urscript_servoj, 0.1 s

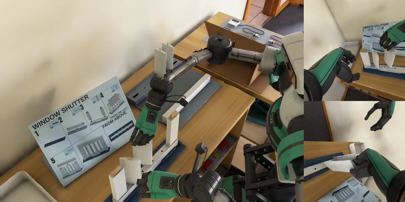R joints 99 15 -86 74 98 -52 -47, 584 111 244, 41 5 -91, -11 99 0, 7, tips 14 35 126, 22 58 127, 5 56 127, -13 70 122, -27 73 109. L joints 13 75 14 122 75 -64 40, 500 310 306, 21 -33 -92, -98 -7 -19, 44, tips 12 -17 124, 21 -76 126, 4 -77 125, -12 -77 121, -28 -79 109. Torso joints 235. Base. Camera 428 781 1174, 12 -68 -72, -99 -17 0
servoj([1.7322, 0.2616, -1.5035, 1.2976, 1.7058, -0.9000, -0.8287]) # right
rq_move(236) # right
set_thumb([0.014, 0.035, 0.126]) # right
set_index([0.022, 0.058, 0.127]) # right
set_middle([0.005, 0.056, 0.127]) # right
set_ring([-0.013, 0.070, 0.122]) # right
set_little([-0.027, 0.073, 0.109]) # right
servoj([0.2258, 1.3125, 0.2489, 2.1313, 1.3055, -1.1158, 0.6955]) # left
rq_move(138) # left
set_thumb([0.012, -0.017, 0.124]) # left
set_index([0.021, -0.076, 0.126]) # left
set_middle([0.004, -0.077, 0.125]) # left
set_ring([-0.012, -0.077, 0.121]) # left
set_little([-0.028, -0.079, 0.109]) # left
set_torso([0.235])
set_base([0.000, 0.000, 0.0000])

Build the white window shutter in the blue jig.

servoj([1.7222, 0.2114, -1.4981, 1.2585, 1.6983, -0.8973, -0.8367]) # right
rq_move(255) # right
set_thumb([0.016, 0.053, 0.120]) # right
set_index([0.021, 0.049, 0.125]) # right
set_middle([0.005, 0.045, 0.121]) # right
servoj([0.2263, 1.3128, 0.2492, 2.1331, 1.3056, -1.1164, 0.6973]) # left
rq_move(137) # left
set_ring([-0.012, -0.076, 0.121]) # left
set_little([-0.027, -0.079, 0.109]) # left
set_base([0.000, 0.000, 0.0003])
